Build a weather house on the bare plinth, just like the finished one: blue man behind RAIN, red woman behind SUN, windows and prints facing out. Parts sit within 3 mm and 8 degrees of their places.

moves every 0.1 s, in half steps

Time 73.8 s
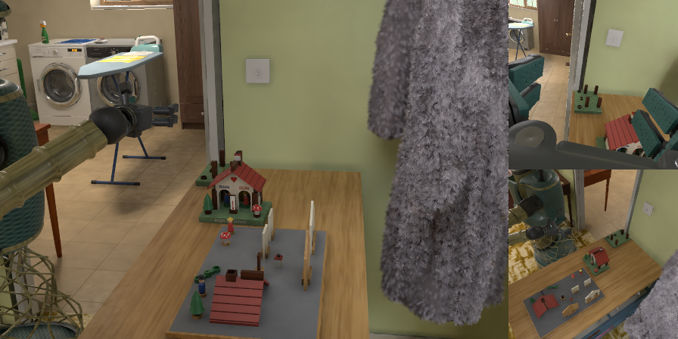C519 R433583609529507596595512471112e338615470

R500500502
B500500494
B500500479
R496498499 B500500461
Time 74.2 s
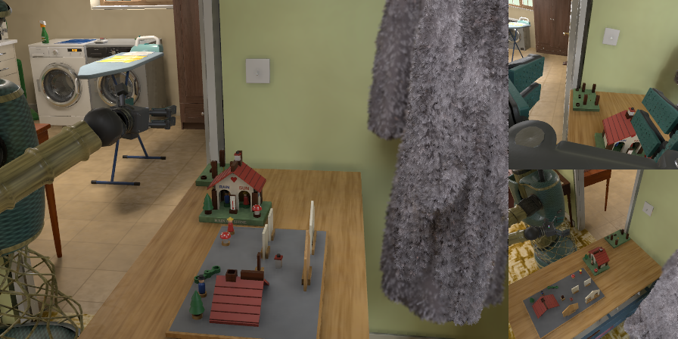C519 R431583603533507594594512467112e334615468

R495498497 B500500449
R498498499 B500500447
B500500453
B500500467
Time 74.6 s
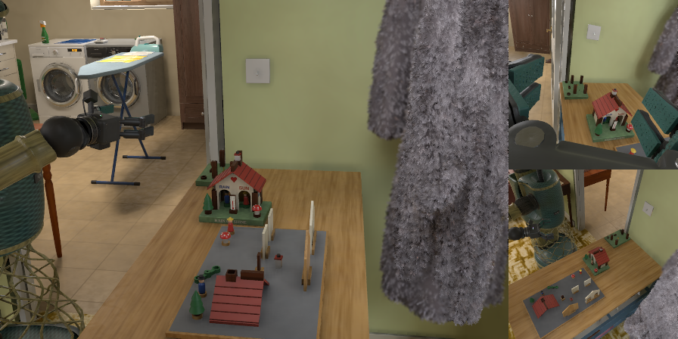C519 R423583582546507588588512453112e306615463

hold
R502500506
hold
hold
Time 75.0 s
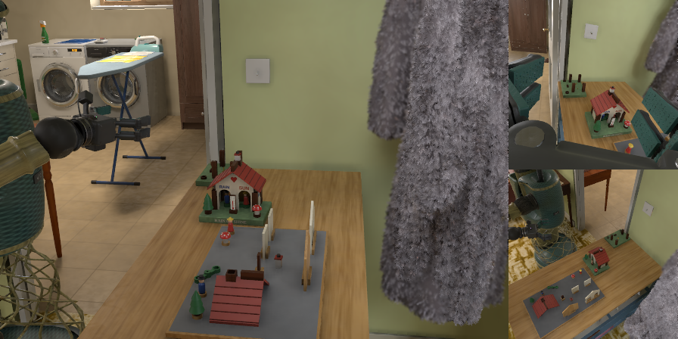C519 R422583581547507588587512452112e302615462

hold
hold
R501500502
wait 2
E503499
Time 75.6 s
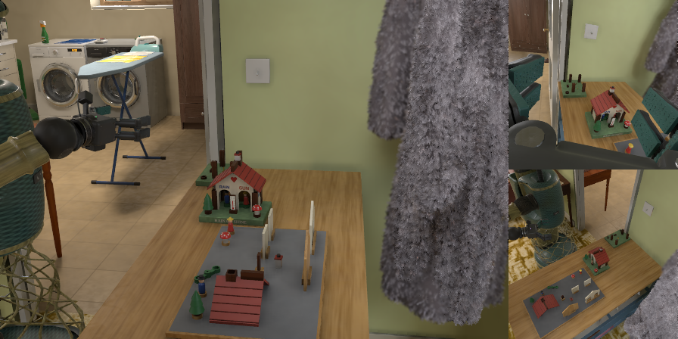C519 R422583581547507588587512452112e302615462

E519492
E542483
E559477
E554479
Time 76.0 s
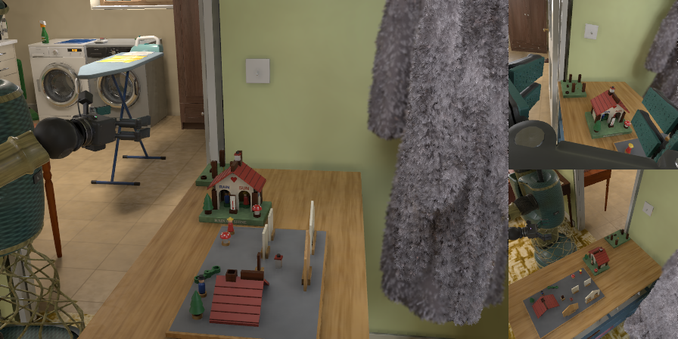C519 R422583581547507588587512452112e302615462

hold
hold
hold
hold
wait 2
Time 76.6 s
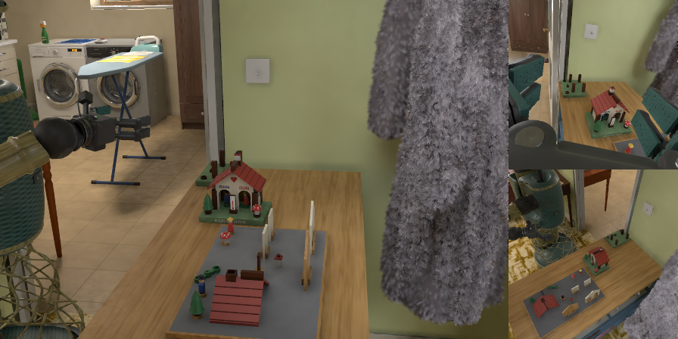C519 R422583581547507588587512452112e302615462

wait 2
R500498502
R504496502502500498500
R506492499504500498500
R510490499504502496500
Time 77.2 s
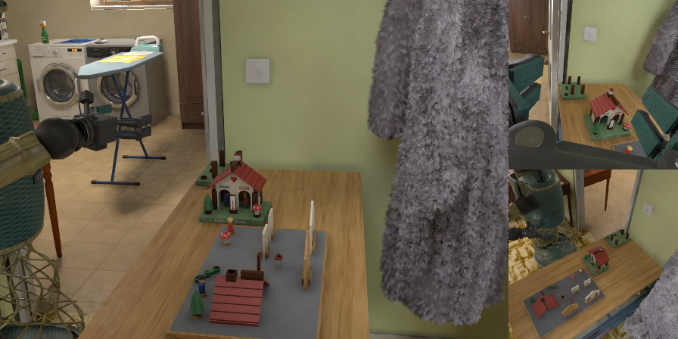C519 R423582580547505588587512452112e302614462

R512486499506502495500
R516484496507502493500
R519482494507504493500
R525480493507506493500
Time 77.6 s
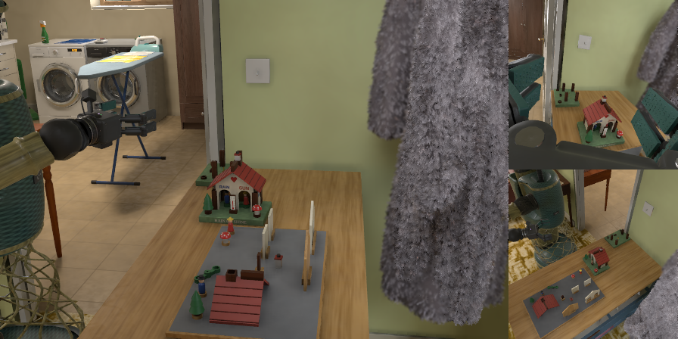C519 R427579579550498587586510451112e303613462

R529478491509506491500
R533480488509508491500
R538480482509512491500
R542480477509514491500
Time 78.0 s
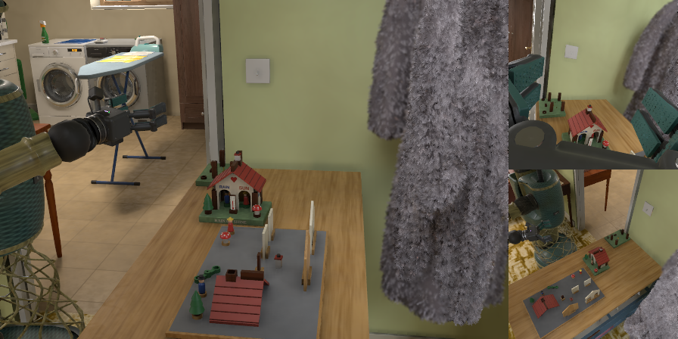C519 R435574575555489583583507445112e306610462

R548484476507516493500
R553488472507518493500
R557492467506522495500
R558498463504524498500
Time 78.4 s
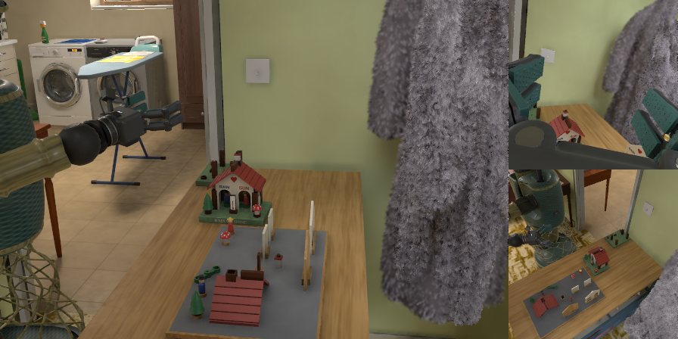C519 R447572569566483574575507434112e309606463

R562502459500526498500e515478504
R565512456498526500500e514476502
R563518454496528504500e512476503
R565528450493528507500
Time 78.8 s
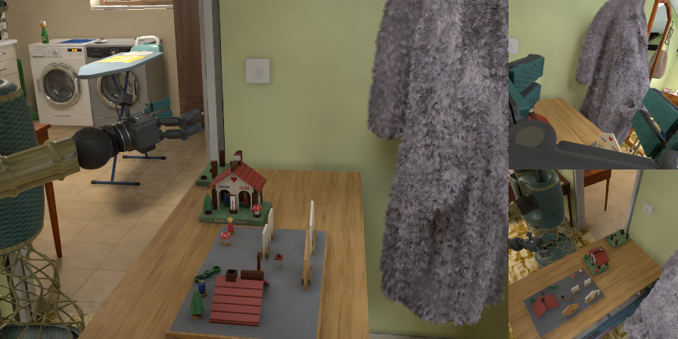C519 R461575559579486560561506421112e312601463

R561534451489528509500
R559544451485526514500e519476506
R555550451484524516500e515474504
R551558450480524520500e519476506
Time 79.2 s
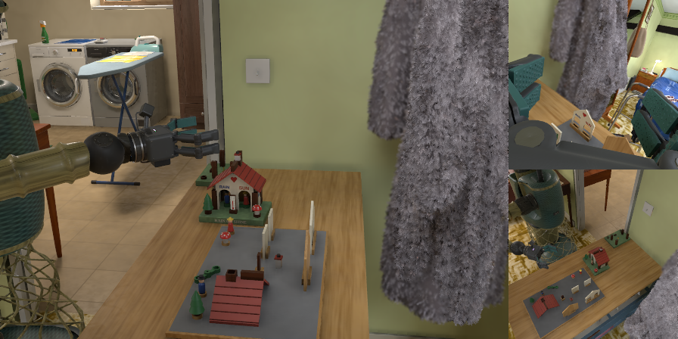C519 R474586547589500545545502411112e316596464

R543564453478520523500e517474506
R533570458477516525500e515472506
R526570463477512527500e517476506
R518570468477508529500e517478506
